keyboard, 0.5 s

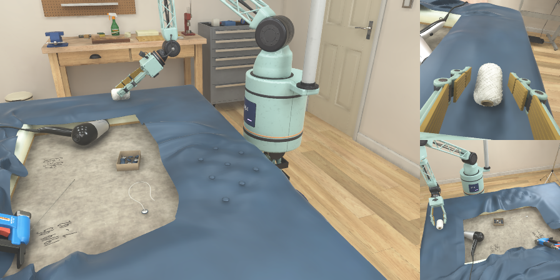R -465 495 1621, -77 57 -27, -33 0 94, 87. Base. Camera 1375, 0 44 90, 100 1 0

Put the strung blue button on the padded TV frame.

> d15 r97 s46 q5
